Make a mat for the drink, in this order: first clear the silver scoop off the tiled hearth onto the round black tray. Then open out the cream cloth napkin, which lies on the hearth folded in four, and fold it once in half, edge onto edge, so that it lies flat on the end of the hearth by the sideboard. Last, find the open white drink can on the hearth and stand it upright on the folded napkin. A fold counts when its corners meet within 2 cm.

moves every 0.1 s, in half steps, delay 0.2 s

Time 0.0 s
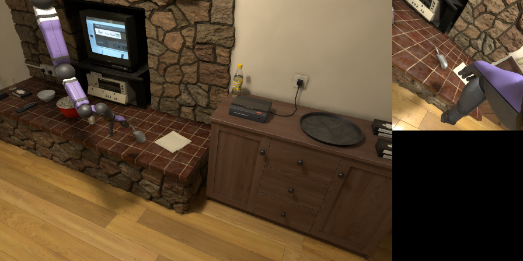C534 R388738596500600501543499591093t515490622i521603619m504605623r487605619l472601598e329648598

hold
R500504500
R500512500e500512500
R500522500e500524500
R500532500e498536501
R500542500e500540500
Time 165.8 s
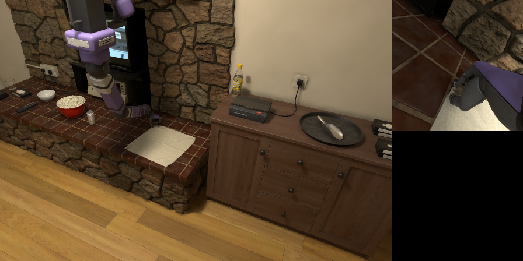C534 R424807715499600497546503589008t515530622i515569623m507537587r491532578l482532570e390719619

Rt500504500i500503500
Rt500504500i500503500
hold
Rt500503500i500502500
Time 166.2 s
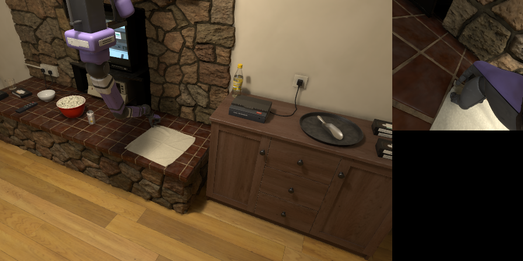C534 R424807714499600497546503589006t515534622i515573623m507537587r491532578l482532570e390719619

Rt500503500i500503500
hold
Rt500503500
Rt500503500
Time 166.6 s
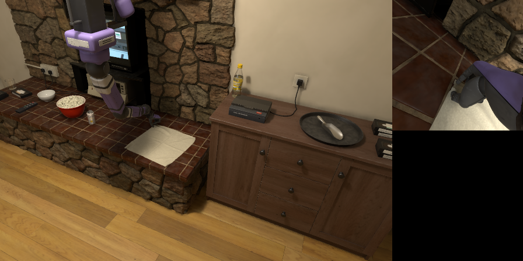C534 R424807714499600497546503589004t515537622i515576623m507537587r491532578l482532570e390719619

hold
Rt500503500
Rt500503500
Rt500504500
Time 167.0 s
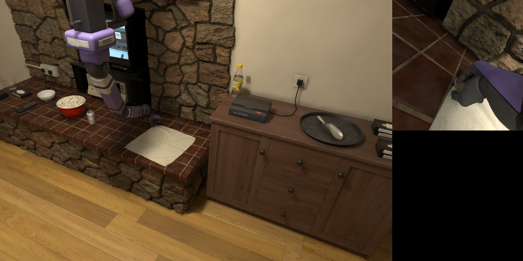C534 R424807715499600497546503589003t515539622i515577623m507537587r491532578l482532570e390719619

hold
Rt501505499
hold
Rt500506499
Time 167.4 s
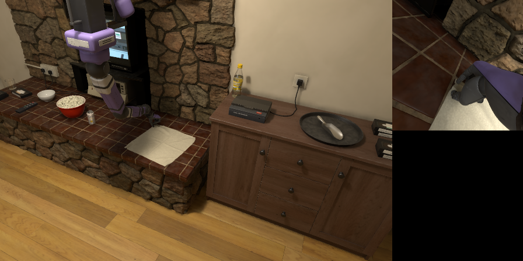C534 R424806715499600497546503589003t515539623i515577623m507537587r491532578l482532570e390719619

hold
hold
Rt500506499
hold
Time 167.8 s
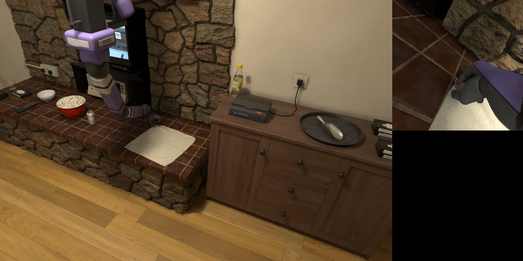C534 R424806715499600497546503589002t515540623i515577623m506538588r491532578l482532570e390719619

hold
Rt500507498
hold
hold
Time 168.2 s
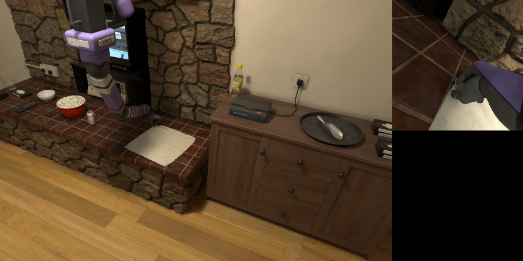C534 R424806715499600497546503589002t515540624i515577623m506538588r491532578l482532570e390719619

Rt502513494i501489500m500498498r500500499l501500500
Rt504529484i503471495m500498496r500499496l501500497
Rt507540471i506457485l502499496
Rt505537472i506462482m500498496r500499496
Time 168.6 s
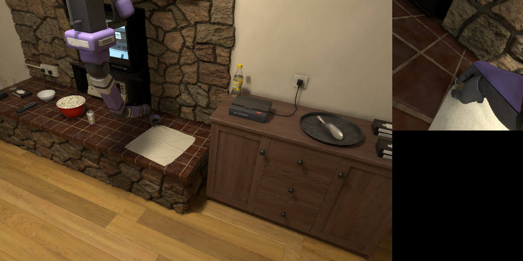C534 R424807714499600497546503589000t516544622i516572623m506538587r491532578l482532570e390719619

Rt504535474i506465483m500498496r500499496l502499496
Rm500498496r500499496l501499496
Rm500498496r500499496
Rm501498496r500499496l501500496
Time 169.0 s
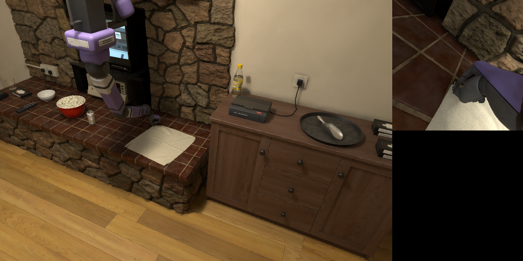C534 R424807714499600497546503589000t518551619i516564622m506538585r491530574l483531565e390719619

Rr500499496
R499494498m501498496r500499496l501500497
R495474494r500499496l500500498
R493456488r500499496l500500498
R490446483r500500496
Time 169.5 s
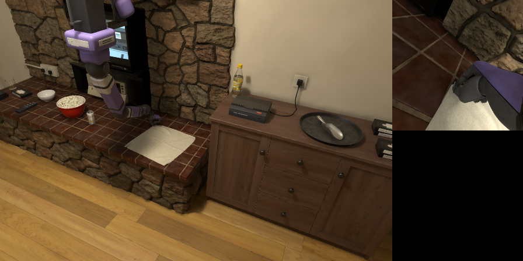C534 R424807714499600497546503589000t518551619i516565622m506538584r492529569l484530560e390719619

R490446483m500498496r500500496l500501499
R491454487
R495468489
R498484497r500501497
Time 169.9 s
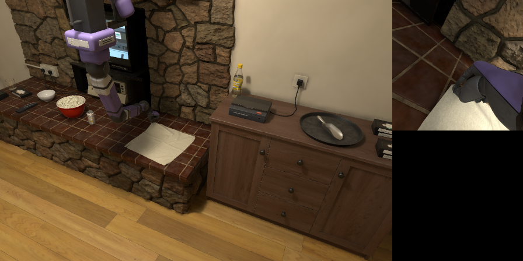C534 R422796711499600498546502589000t518551619i516565622m506538583r492528566l483530557e387722611

R500494500m501498496l501500500
hold
hold
hold
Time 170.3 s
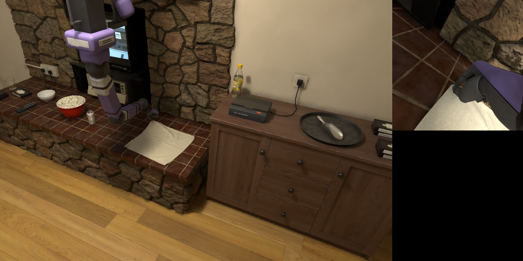C534 R421792710499600497546503589000t518551619i516565622m506538583r492529564l483531557e386723609

hold
R487478482503502500500
R476458463506502498500
R464448444506500498500
R462450441505500496500
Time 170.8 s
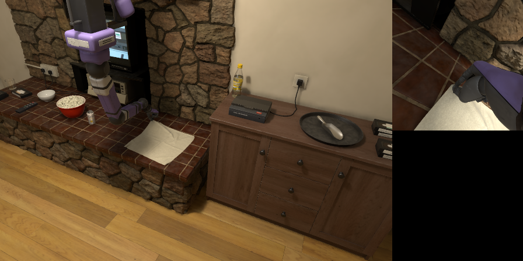C534 R421790710499600498547502588000t518551619i516565622m506538583r492529564l483531556e385724607

R460452442506500495500
R456462436508498497500
R454472430508498497500
R454480427508498497500
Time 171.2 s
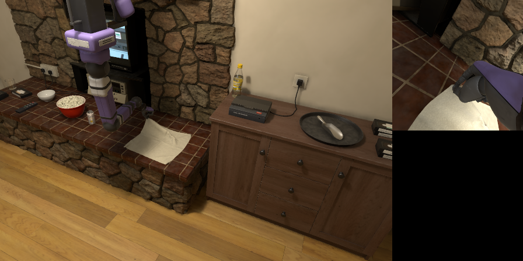C534 R413779698502600503547496588000t518551619i516565622m506538583r492529564l483531556e381726591

R454490430506500495500
R454502430506500495500
R453516433508500497500
R455528431506500498500
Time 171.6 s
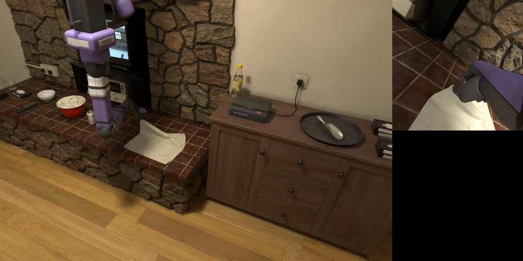C534 R404775684504600509546490588000t518551619i516565622m506538583r492529564l483531556e379726573

R455534431506500498500
R455538434505498496500
R460542438505498496500
R462542444506500498500
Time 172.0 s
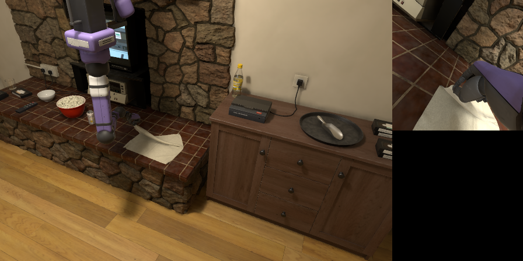C534 R394779669507599514546485588000t518551619i516565622m506538583r492529564l483531556e385722558

R469540454506500498500
R476540463
R480540473
R481542474
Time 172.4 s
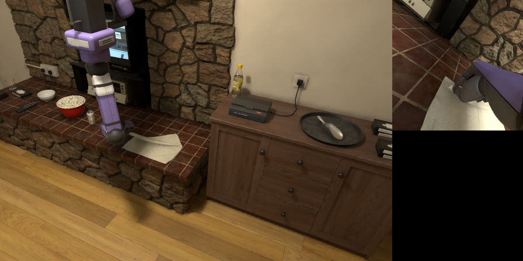C534 R387788658509598518545480587000t518551619i516565622m506538583r492529564l483531556e399719555

R482544476
R485546476
R486542481
R488538484
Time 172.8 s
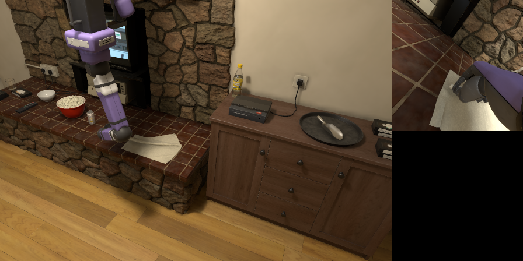C534 R383796652509598519544479587000t518551619i516565622m506538583r492529564l483531556e406719561

R492526489
hold
hold
hold
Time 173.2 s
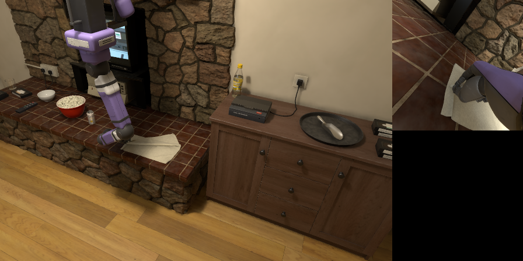C534 R381804649509598519544479587000t518551619i516565622m506538583r492529564l483531556e408720567

Rm500499497l500500501
Rt503524483i505470488m500499498r500500502l500500502
Rt499498497i502489497m500498500r499501505l500500508
Rt497473503i499507501m500498503r499502512l500501512
Rt497468503i499511501m500499503l500501509
Rt496468503i498516502m500500504r500501507
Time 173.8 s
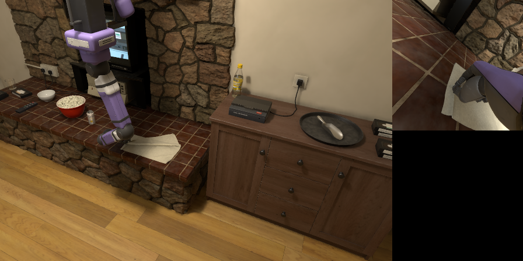C534 R381804649509598518544480587000t518550619i516564622m506538583r492529566l483531558e408720567

Rt499486501i499508501m500500502r500501503l500501502
Rt500497500i500502500l500501502
Rl500501504
Rr500500501
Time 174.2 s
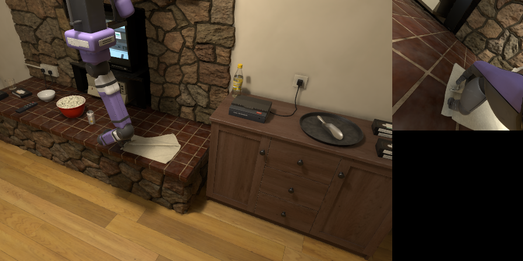C534 R381804649509598518544480587024t515518622i515576623m506537587r491531577l482532567e408720567

Rl500500502
Rl500500501
hold
R500498500
R500476500
R497446502496500501500
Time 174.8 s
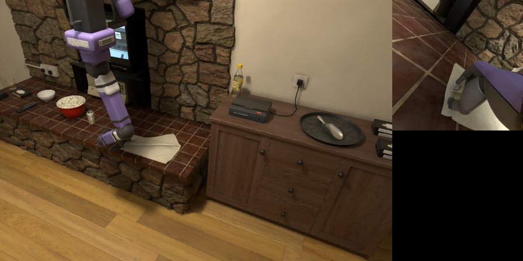C534 R381804649509598518544480587021t515520622i515575623m506536587r491532579l482532570e408720567

R483438515492500503500
R463448534491500504500
R440468556491500504500
R427486570491500501500
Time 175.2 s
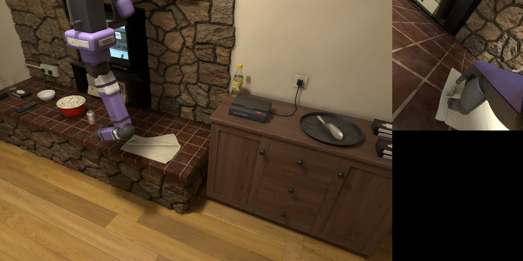C534 R379794650508599515544483588021t515520622i515575623m506536587r491532579l482532570e409719565

R428496582490500503500
R436498589491500504500
R452498597492500506500
R464498603492498506500
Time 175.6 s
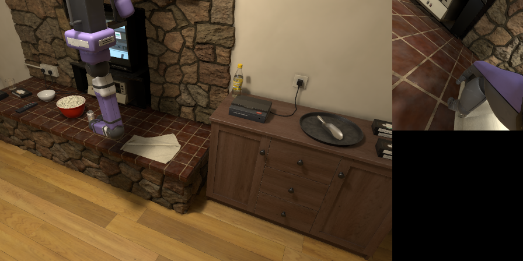C534 R365792665505600508545491589021t515520622i515575623m506536587r491532579l482532570e393725573

R476498606492496503500
R487498608494496505500
R499500607495496504500
R509500607497498502500
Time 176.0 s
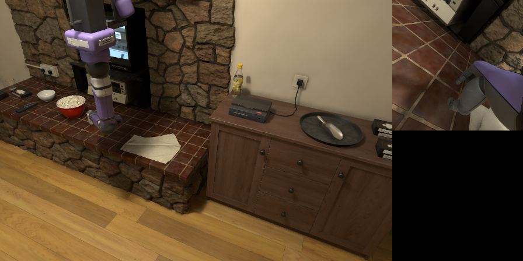C534 R357792686502600502543498590021t515520622i515575623m506536587r491532579l482532570e377726588

R519498607497498502500
R526496607500496503500
R537496602500496503500
R543496593498496501500
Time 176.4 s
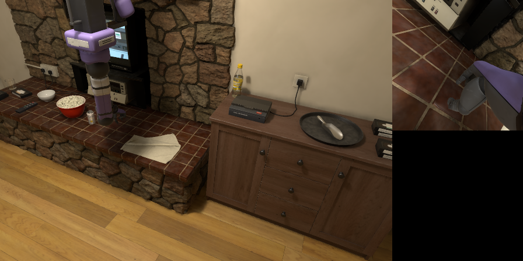C534 R359792708500600498542502591021t515520622i515575623m506536587r491532579l482532570e369724606

R538496576
R530496555500498500500
R517500527
R507500510
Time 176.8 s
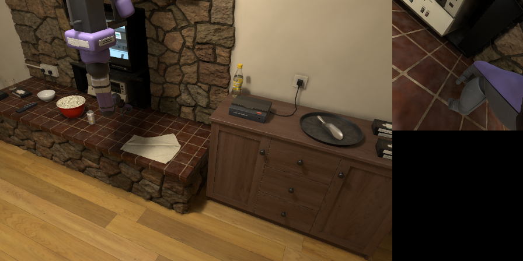C534 R367791727499600497540503592021t515520622i515575623m506536587r491532579l482532570e369718622

hold
hold
hold
B500496500
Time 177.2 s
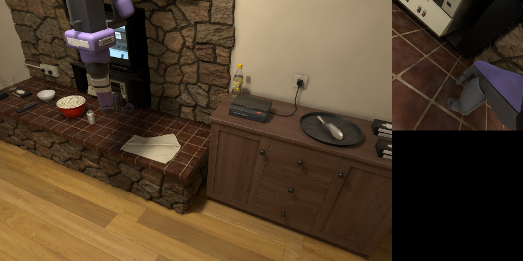C534 R369791729499600497539503592021t515520622i515575623m506536587r491532579l482532570e370716626

B500488500
B500478500
B501468500
B501459500
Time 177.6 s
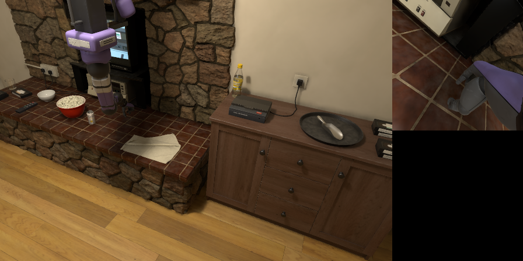C534 R371791728499600497539503592021t515520622i515575623m506536587r491532579l482532570e371716625

B501450500
B502443500
B502437500
B501433500
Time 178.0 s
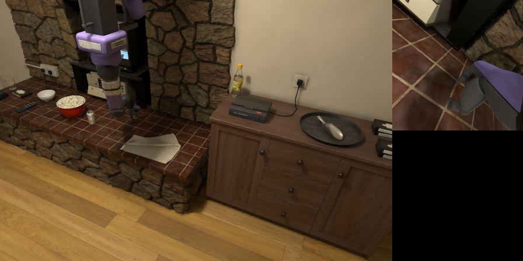C534 R387791720499600497539503592021t515520622i515575623m506536587r491532579l482532570e386716618

B502430500
B502428500
B502428500
B502430500
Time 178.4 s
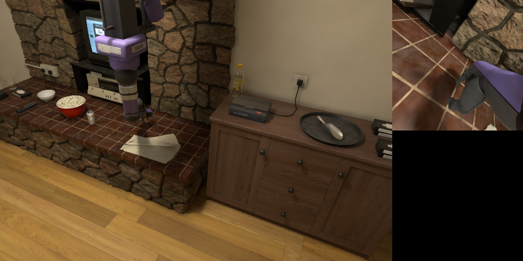C534 R413791708499600497539503592021t515520622i515575623m506536587r491532579l482532570e411716607

B502433500
B501437499
B501442499
R497500500 B502449500
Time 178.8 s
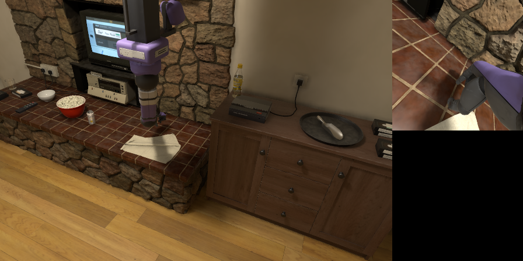C534 R440791696499600497539503592021t515520622i515575623m506536587r491532579l482532570e437716595

B502457500
B501467500
B500476500
B500486500
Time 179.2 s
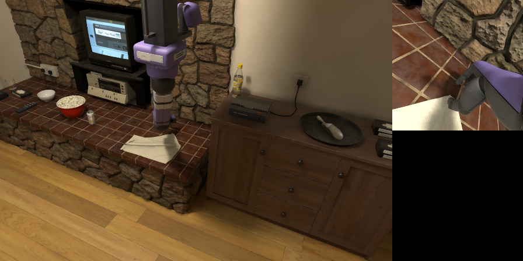C534 R459791688499600497539503592021t515520622i515575623m506536587r491532579l482532570e457716585

hold
hold
hold
hold
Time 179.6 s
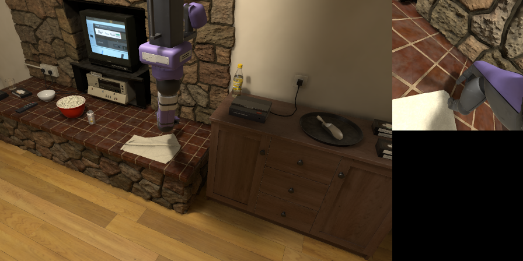C534 R463791685499600497539503592021t515520622i515575623m506536587r491532579l482532570e464716582

hold
hold
hold
R500516503500504500500t500505500i500495500
R500532507500508500500
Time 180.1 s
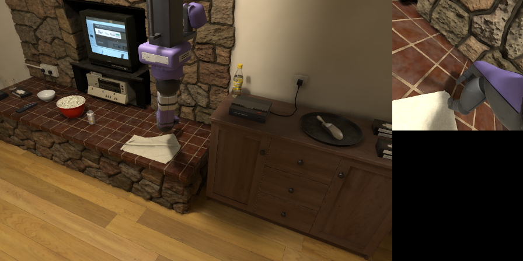C534 R462791685499600497539503592021t515520622i515575623m506536587r491532579l482532570e463716583

R501540509500510500500i500494500
R501538509500510500500t500504500i500495500
R501536504t500504500
R500530503500504500500t500504500
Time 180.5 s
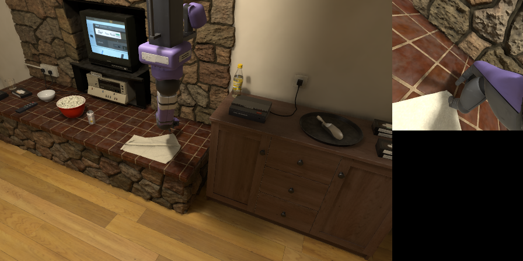C534 R463796687499600497544503590014t515524622i515570623m506536587r491532579l482532570e462714587

R501526502t500503499i500495499r500500499
R500524500t501513496i502485497m500499497r500499496l501500498
R498522501t500503499i500496499m500500499r500500499l500500501
R500522500t501511497i502490498m500499497r500499497l501500498
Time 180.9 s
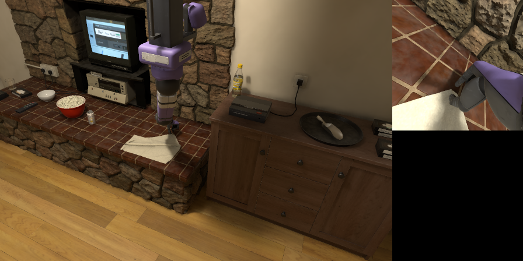C534 R463803687499600497547503588008t515528622i515566623m506536587r491532579l482532570e461710592

Rt499494502i498509501m500501502r500500501l500500502
Ri499508501
hold
hold
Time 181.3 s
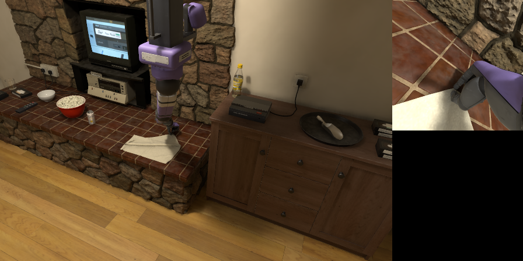C534 R463807687499600497547503588000t516536620i517557621m506536585r491531577l482532569e460707597

hold
R500498500
R502494499
R505496496
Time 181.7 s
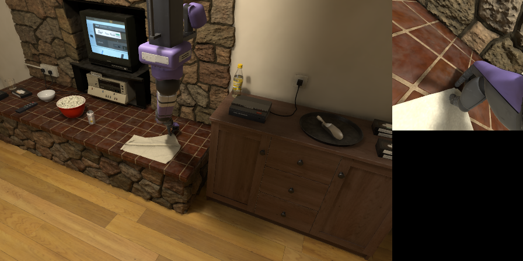C534 R463807687499600497547503588007t515529622i515566622m506537587r491531579l482532570e460707597

R506500495
R506504495
R503504500
hold
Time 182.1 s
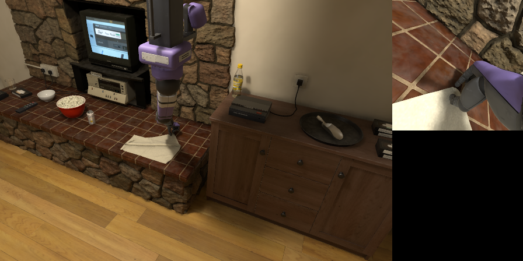C534 R464806687499600497547503588008t515529622i515566622m506537587r491531579l482532570e461709595

hold
hold
R500502497
hold
hold
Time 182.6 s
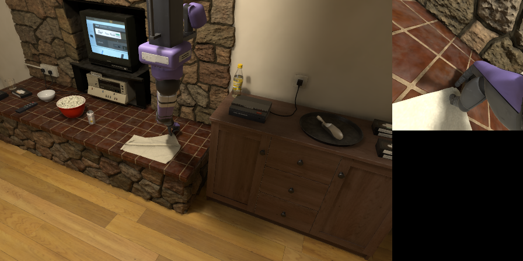C534 R464807687499600497547503588008t515529622i515566622m506537587r491531579l482532570e461708595

hold
Ri499502500
Rt500505500i499501500
hold
Ri500501500
Rt500504500
Rt500504500
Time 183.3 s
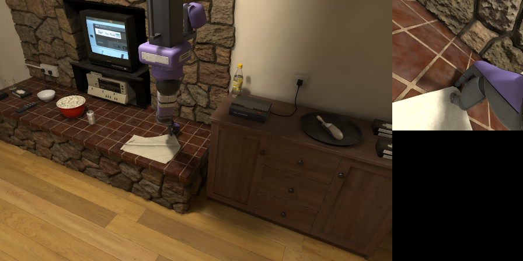C534 R464807687499600497547503588004t515533622i515567622m506537587r491531579l482532570e461709595

Ri500506501
Rt500503500
Rt500503500
Rt500503500
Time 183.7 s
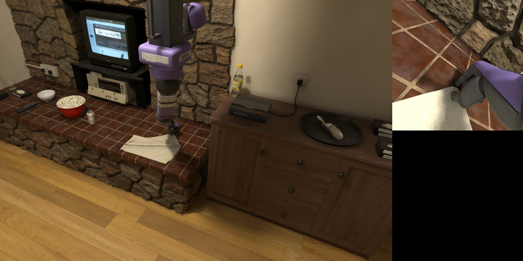C534 R464807687499600497547503588002t515537622i515570623m506537587r491531579l482532570e461709595

Rt500503500
Rt500503500
Rt500503500
Rt500503500
Rt500503500
Rt500504500
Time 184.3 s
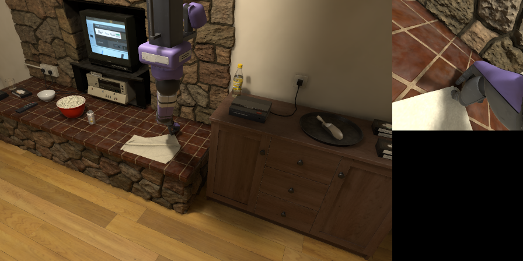C534 R464807687499600497547503588000t515540622i515573623m506537587r491531579l482532570e461709595

Rt500502500
Rt500505497i500490499m500499498r500500499l500501500
Rt501511494i501483497m500498496r500499496l501500497
Rt502517491i503477495l502499496
Rt502515493m500498496r500499496l502499496
Rt499494502i499508502m500499501r500501502l500501503
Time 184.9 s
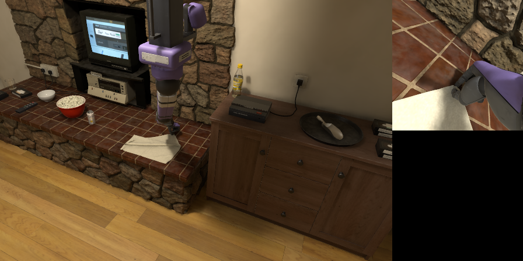C534 R464807686499600497547503588000t516545620i516561622m506537586r491531577l482532569e461709595

Rt499501499i500501500m500499500r500500501l499501503
Rt500508496i501493498m501498497r500499497l500500499
Rt501515493i502486496m501498496r500499496l501499496
Rt501513494m501498496r500499496
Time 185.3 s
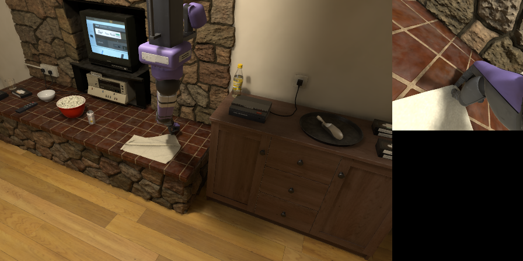C534 R464807687499600497547503588000t516543620i516562622m506537585r492531577l482532569e461709595

Rm500498496r500499496l502500496
Rm500498496r500499496l501500496
Rr500499496
Rm500498496r500499496l500499496
Rm500499496r500499496
